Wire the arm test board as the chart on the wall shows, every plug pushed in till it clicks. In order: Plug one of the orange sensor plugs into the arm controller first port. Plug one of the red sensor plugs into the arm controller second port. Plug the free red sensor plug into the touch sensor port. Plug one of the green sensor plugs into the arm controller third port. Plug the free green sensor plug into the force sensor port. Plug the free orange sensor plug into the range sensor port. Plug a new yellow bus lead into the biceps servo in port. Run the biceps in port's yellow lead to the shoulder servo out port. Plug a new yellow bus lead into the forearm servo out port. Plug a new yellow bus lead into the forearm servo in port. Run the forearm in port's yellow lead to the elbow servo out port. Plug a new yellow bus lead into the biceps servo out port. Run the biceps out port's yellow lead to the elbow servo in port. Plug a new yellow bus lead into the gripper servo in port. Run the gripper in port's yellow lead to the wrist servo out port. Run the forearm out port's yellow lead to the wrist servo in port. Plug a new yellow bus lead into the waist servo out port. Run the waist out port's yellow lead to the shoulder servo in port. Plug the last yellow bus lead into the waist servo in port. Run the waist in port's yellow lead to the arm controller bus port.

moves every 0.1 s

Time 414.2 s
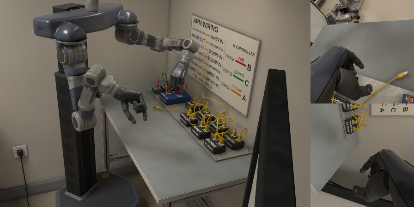C526 R491651531544567440580500560019t515523625i516571625m506543574r490540566l479539560e426678575 L527671659483597518544491590026t515482624i515425626m506456574r490459566l479461560e508632734

R505492504494479494500 L478539516514496525500e504510492
R504494504495481495500 L480539514512497522500
R502495503496484495500 L483538512509498516500
R501496502497486495500 L487535510506499510500
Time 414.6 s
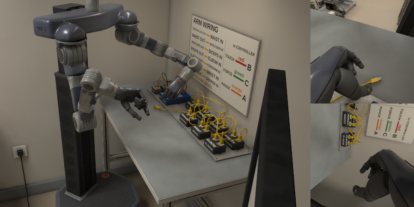C526 R494648533566558451560500580019t515523625i516571625m506543574r490540566l479539560e427678572 L518688666452581533543488590026t515482624i515425626m506456574r490459566l479461560e508638730

R500498501498488496500 L491530506503499504500
R500499500499490497500 L494525503e497507497
R500499500499495498500 L497514501
hold
